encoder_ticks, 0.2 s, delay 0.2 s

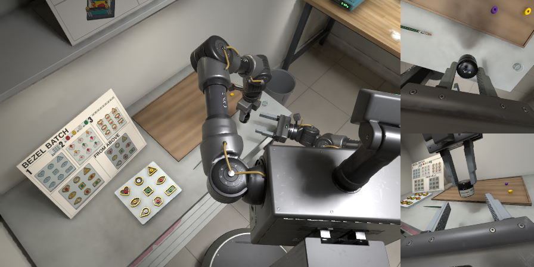R joints 46 19 -100 73 22 24 -125, 522 71 85, 26 97 0, 97 -26 0, 75. L joints 99 11 -129 91 -53 8 -138, 539 140 118, 0 0 -100, 80 -60 0, 42. Torso joints 863. Base. Camera -264 350 1267, 52 -2 -86, 4 -100 4
2575,2268,915,2877,2297,2323,627,75,3173,2177,584,3084,1445,2139,483,42,863,0,0,2048

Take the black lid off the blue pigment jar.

2578,2232,921,2848,2289,2316,631,62,3173,2178,584,3084,1445,2139,485,34,863,0,0,2048
